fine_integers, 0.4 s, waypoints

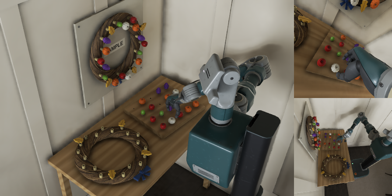R 419 -340 100, 3 1 -100, 94 -35 2, 33, tips 15 14 124, 15 79 125, 6 44 74, -10 40 66, -21 39 60. Base. Camera -247 903 1317, 43 -65 -62, -83 -56 0
41947,-34039,10006,25763,17858,433,3286,1512,1367,12416,1497,7929,12542,628,4376,7410,-951,4030,6630,-2129,3913,5971,0,0,0

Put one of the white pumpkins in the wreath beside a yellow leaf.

41969,-33961,5081,25696,17781,432,3251,1519,1357,12417,1546,8011,12536,629,4377,7421,-952,4031,6644,-2144,3918,6020,5,-16,0
